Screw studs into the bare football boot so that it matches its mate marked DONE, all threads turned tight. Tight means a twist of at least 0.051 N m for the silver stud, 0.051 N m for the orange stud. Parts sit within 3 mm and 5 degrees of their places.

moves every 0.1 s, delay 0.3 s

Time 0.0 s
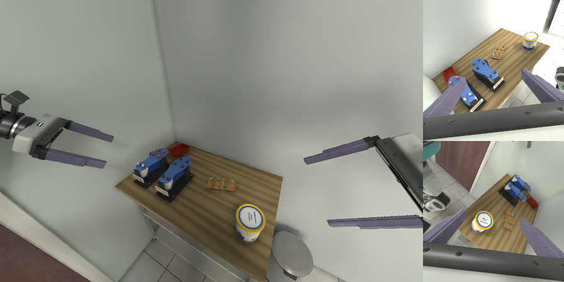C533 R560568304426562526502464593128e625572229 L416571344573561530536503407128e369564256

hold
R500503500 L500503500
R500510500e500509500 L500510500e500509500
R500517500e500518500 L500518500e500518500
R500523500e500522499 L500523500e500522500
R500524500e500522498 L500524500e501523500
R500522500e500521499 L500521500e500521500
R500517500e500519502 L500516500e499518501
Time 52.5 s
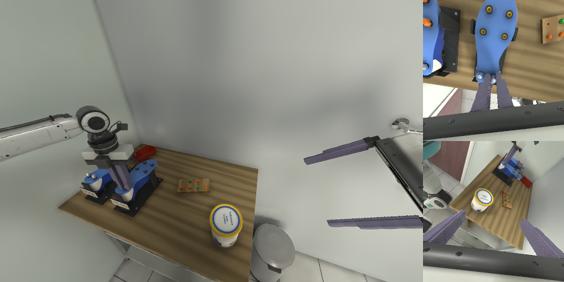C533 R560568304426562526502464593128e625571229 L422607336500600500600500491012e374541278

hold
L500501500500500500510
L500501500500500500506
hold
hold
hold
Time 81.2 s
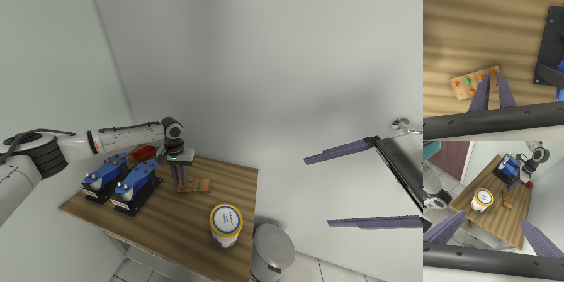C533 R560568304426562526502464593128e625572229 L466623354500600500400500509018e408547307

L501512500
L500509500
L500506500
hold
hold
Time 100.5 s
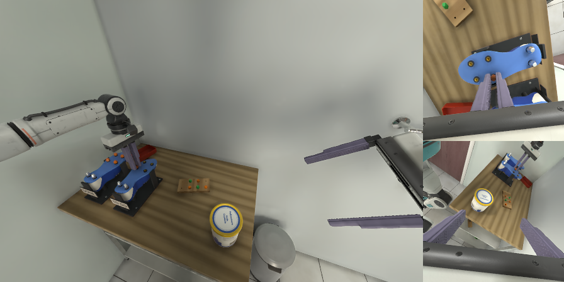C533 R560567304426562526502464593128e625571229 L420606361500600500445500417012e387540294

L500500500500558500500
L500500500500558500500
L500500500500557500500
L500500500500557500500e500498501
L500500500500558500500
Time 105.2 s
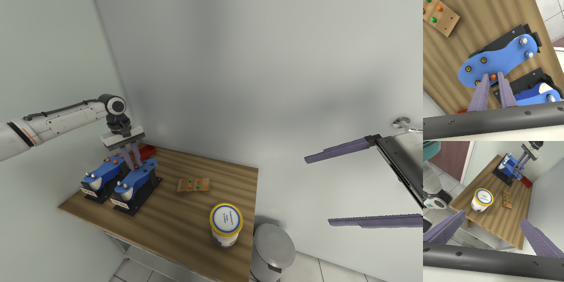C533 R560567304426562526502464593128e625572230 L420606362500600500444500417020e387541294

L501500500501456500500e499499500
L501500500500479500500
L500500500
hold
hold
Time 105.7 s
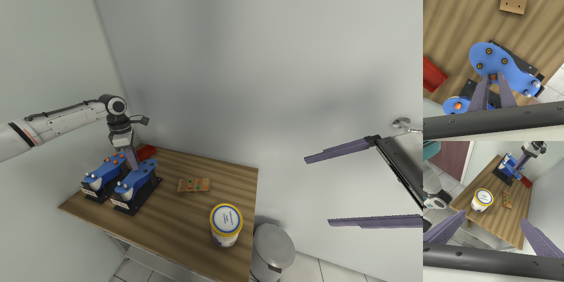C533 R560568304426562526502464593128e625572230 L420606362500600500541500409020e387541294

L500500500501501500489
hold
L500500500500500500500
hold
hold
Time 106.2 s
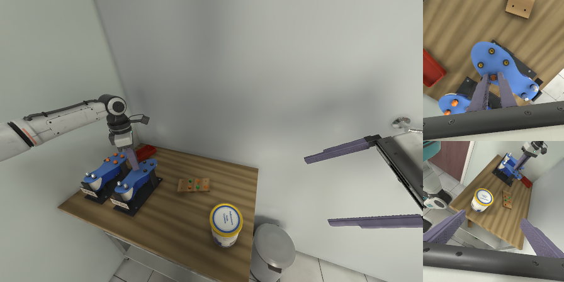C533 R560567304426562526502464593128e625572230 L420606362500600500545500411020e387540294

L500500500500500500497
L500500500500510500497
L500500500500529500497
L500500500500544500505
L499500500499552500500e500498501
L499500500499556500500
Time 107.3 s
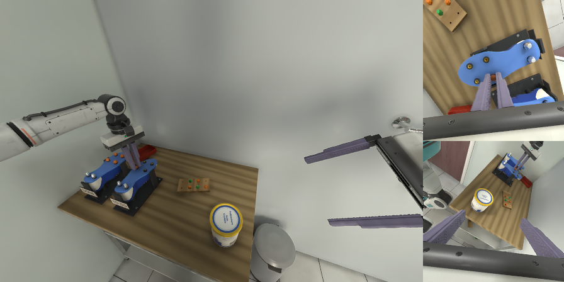C533 R560567304426562526502464593128e625572230 L420606361500600500436500423012e387541294

L500500500500557501500
L500500500500558501500e500498501
L500500500500558500500
L500500500500558500500
L500500500500558500500
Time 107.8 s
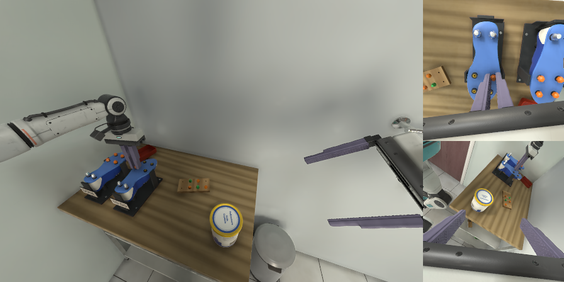C533 R560568304426562526502464593128e625572230 L420606361500600500403500523012e387541294

L500500500500557500500e500499501
L500500500500557500500
L500500500500558500500
L500500500500558500500e499499500
L500500500500558500500
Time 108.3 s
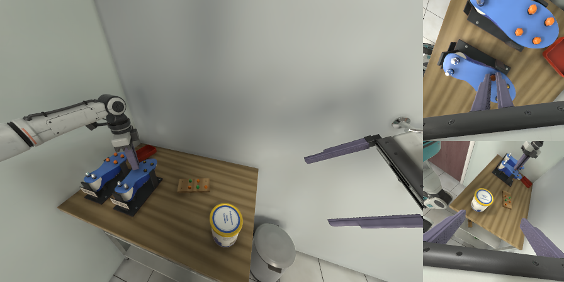C533 R560567304426562526502464593128e625572230 L420606361500600500477500597012e387540294

L500500500500557500500
L500500500500557500500
L500500500500558500500e499498500
L500500500500558500500
L500500500500544500500
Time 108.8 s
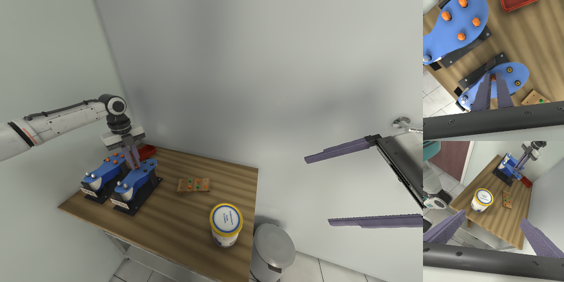C533 R560567304426562526502464593128e625572230 L420606362500600500577500564012e387541294

L500500500500521500500
hold
hold
L500500500500500500510
L500500500500500500508
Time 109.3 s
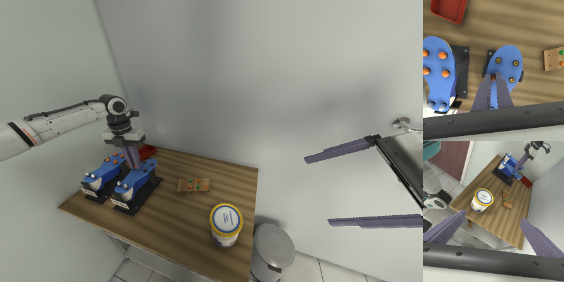C533 R560567304426562526502464593128e625572230 L420606362500600500600500494012e387541294

hold
hold
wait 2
L500500500500496500500
L500500500500480500500
L500500500500463500500
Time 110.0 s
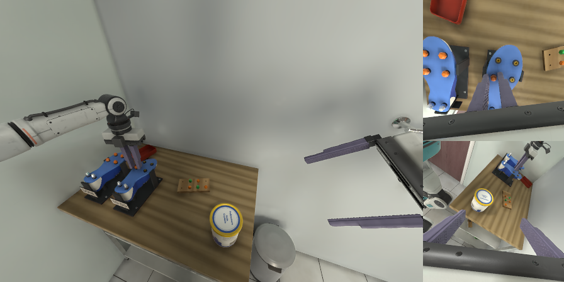C533 R560567304426562526502464593128e625572230 L420606362500600500600500494020e387541294

L500500500500452500500e499498500
L500500500500446500500
L500500500500444500500
L500500500500443500500e499499500
L500500500500443500500
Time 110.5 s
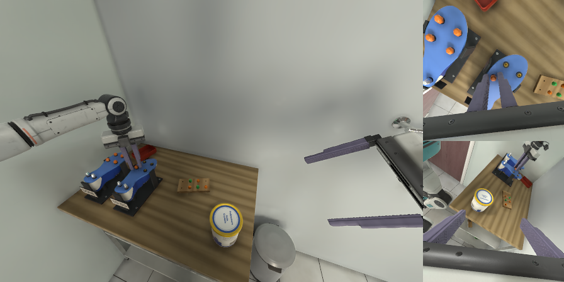C533 R560567304426562526502464593128e625572230 L420606362500600500585500552020e387540294

L500499500500444500500
L500500500500444500500
L500500500500447500500e499498500
L500501499500467500500
L500500500500489500500
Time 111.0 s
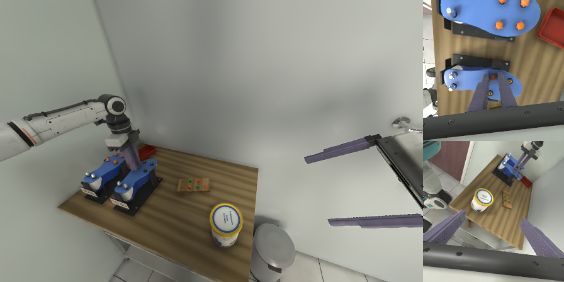C533 R560567304426562526502464593128e625572230 L420606362500600500493500600020e387541294

hold
hold
L500500500500500500489
hold
hold
hold
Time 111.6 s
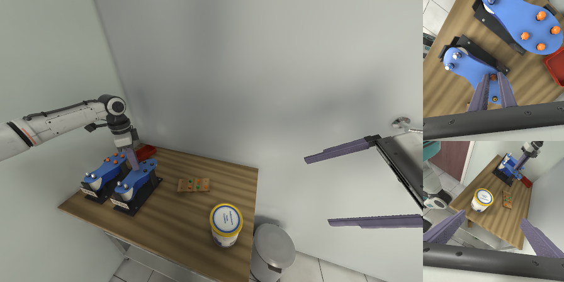C533 R560567304426562526502464593128e625572230 L420606362500600500454500589020e387540294

hold
hold
L500500500500504500497
L500500500500520500497
L500500500500537500497
L500500500500546500497
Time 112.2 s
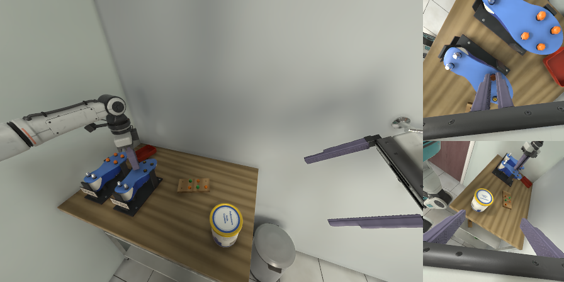C533 R560567304426562526502464593128e625572230 L420606362500600500455500589012e387540294

L500500500500549500505
L500500500500551500500e499498500
L500500500500551500500
L500500500500545500500
L500500500500537500500
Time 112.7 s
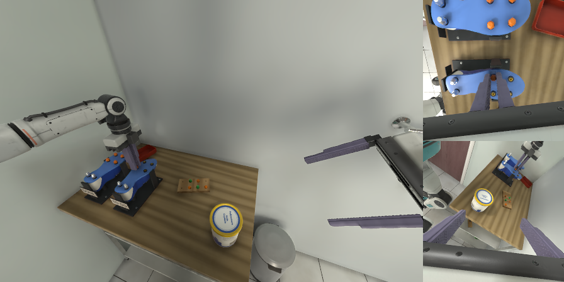C533 R560567304426562526502464593128e625572230 L420606362500600500529500596014e387541294

L500500500500529500500
L500500500500522500500
L500500500500517500500
L500500500500513500500e499497500
L500500500500508500500
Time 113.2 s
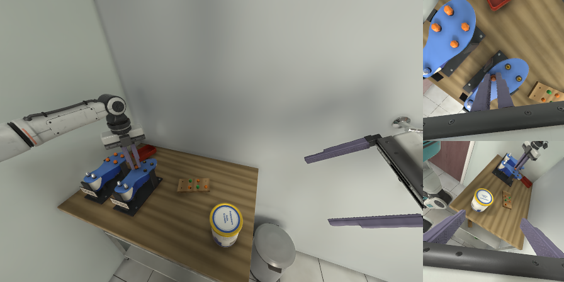C533 R560567304426562526502464593128e625572230 L420606362500600500585500553013e387541294

hold
hold
L500500500500501500510
hold
hold
hold
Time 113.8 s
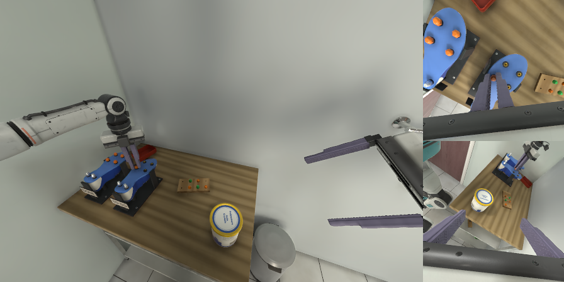C533 R560567304426562526502464593128e625572230 L420606362500600500592500540013e387540294

L500498499
L501488499500499500500
L504478500500496500500
L522482497500483500500
L541491495500469500500
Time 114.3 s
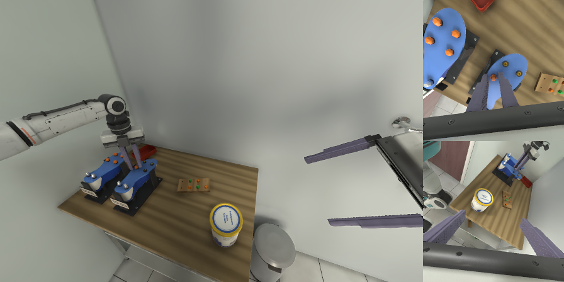C533 R560567304426562526502464593128e625572230 L420605361500600500592500539023e387540294

L547501494500460500500e516498513
L545509493500455500500e517501514
L543513493499453500500e519502513
L541513494500453499500
L539512495500453499500
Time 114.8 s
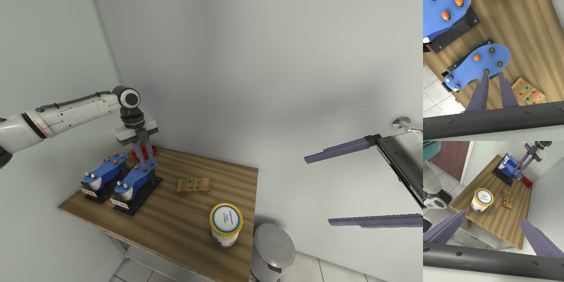C533 R560567304426562526502464593128e625572230 L437600359500600501561500579023e392538298

L540513495500454500500
L542516495500454500500
L541520494500454500500e525506512
L535525495500461499500
L528527496500470499500
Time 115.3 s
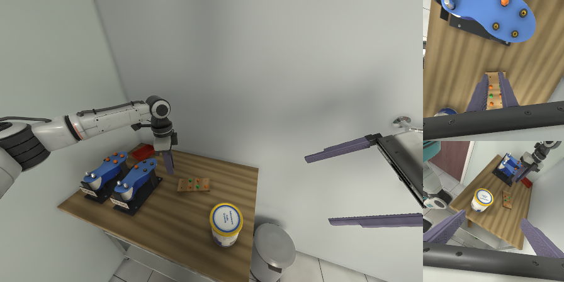C533 R560567304426562526502464593128e625571230 L460607356500600500476500597023e403540305

L516524498500482500500
L507517499500492500500
L502509500
hold
hold
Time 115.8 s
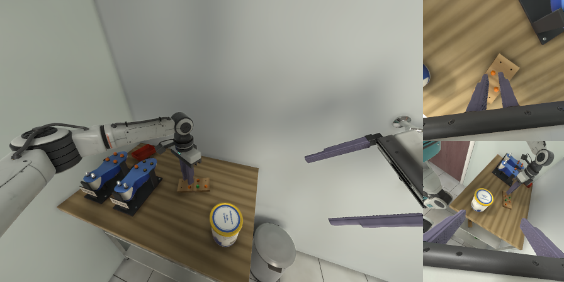C533 R560567304426562526502464593128e625571230 L475620354499600500428500570023e415545310

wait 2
L500505500
L500511500501499500500
L500514500
L499514500
L500511500
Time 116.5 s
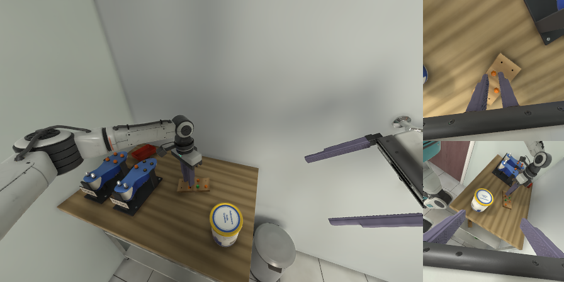C533 R560567304426562526502464593128e625571230 L476622354500600500427500569023e415547310

L500508500
hold
hold
hold
L500500500500500500486
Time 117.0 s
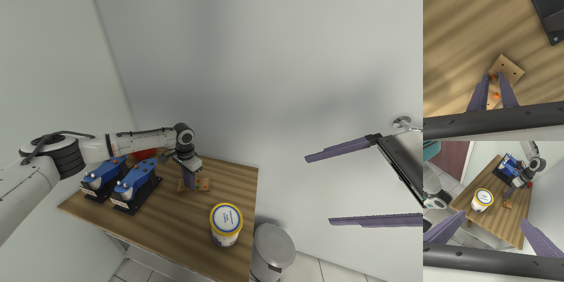C533 R560567304426562526502464593128e625571230 L476628354500600500427500568023e415550310

hold
hold
hold
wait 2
L500494500
L500482500
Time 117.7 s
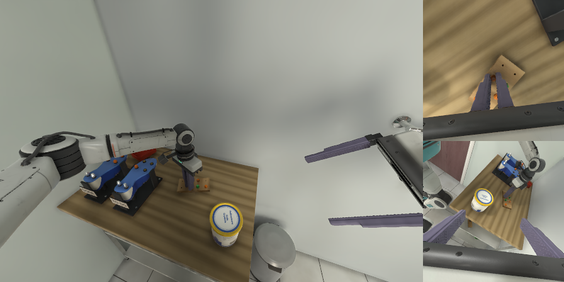C533 R560567304426562526502464593128e625571230 L475629354500600500427500568012e415550310

L495473500500489500500
L486469501499471500500e487484496
L480472502499459500500e485486495
L478478502500456500500e484490494
L477484502500455500500e483492493
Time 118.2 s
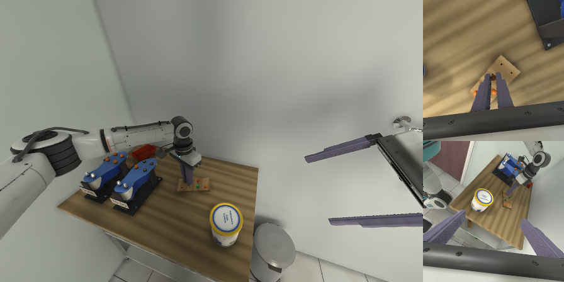C533 R560567304426562526502464593128e625572230 L474620354500600501418500558012e414547310

L478486502500454500500
L478488501499454500500
L479488502500454500500
L479489502500455500500
L479490502500455500500e487494493
